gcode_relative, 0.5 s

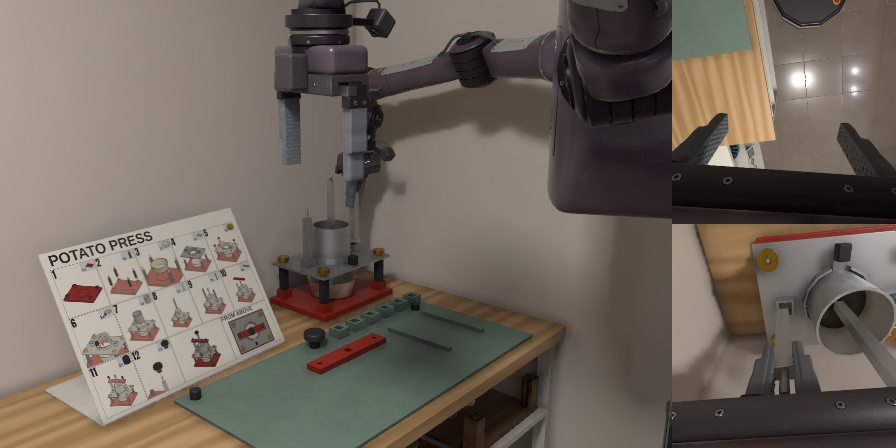R 582 -597 226, 16 -7 -98, 43 90 0, 15. L 378 277 483, 0 0 -100, -78 62 0, 110. Base. Camera 144 993 615, 28 -92 -26, -96 -29 -1

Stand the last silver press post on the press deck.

T1 G91 G1 X-0.4 Y0.5 Z-1.9 A0.1 B0.0 C-0.2 S0.3
T2 G91 G1 X-0.2 Y0.2 Z0.0
